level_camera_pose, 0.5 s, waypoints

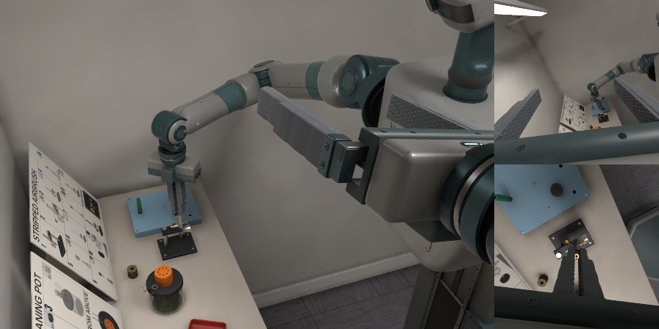R -187 937 1091, 0 100 0, 95 0 -32, 7. L 82 236 414, -39 16 91, 91 24 34, 128. Base. Camera 1078, 0 59 81, 100 0 0
R453734523500600500595500468007 L521559353461516591591524534128 B500500500

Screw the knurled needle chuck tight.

R453734523500600500595500469017
